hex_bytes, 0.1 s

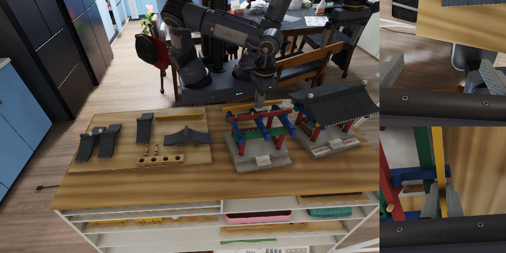R 216 490 632, 0 100 1, -13 -1 99, 9. L 538 363 809, 0 100 0, -99 0 -14, 110. Base. Camera 650, -5 68 73, 100 8 0

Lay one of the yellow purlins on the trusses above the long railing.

7FE80181C800800800FFF800800800800800800000800800800
